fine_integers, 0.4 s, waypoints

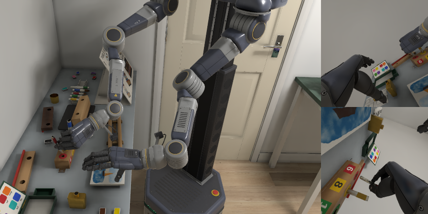R 709 -105 101, 66 -66 -36, 71 70 2, 0, tips 16 36 124, 16 56 125, 6 45 62, -10 43 55, -22 41 51. L 691 148 151, 48 -43 -76, -57 51 -65, 96, tips 15 12 123, 21 -106 124, 4 -106 125, -13 -107 122, -28 -104 102. Base. Camera 1025 670 788, -62 -56 -54, -70 71 7
70943,-10461,10139,7771,18110,-5033,0,1564,3620,12398,1644,5571,12544,618,4547,6216,-1033,4319,5548,-2183,4143,5071,69069,14761,15092,-11048,24771,-9128,9600,1502,1200,12308,2111,-10568,12423,398,-10622,12529,-1255,-10690,12155,-2815,-10438,10221,0,0,0

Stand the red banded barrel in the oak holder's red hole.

70823,-10306,8302,7570,18207,-5170,0,1739,4804,12004,1811,4475,12147,615,4550,6210,-1058,4353,5525,-2138,4139,5068,69074,14772,15082,-11047,24774,-9115,9600,1501,1195,12309,2112,-10562,12425,398,-10616,12531,-1257,-10692,12153,-2816,-10435,10223,9,18,1
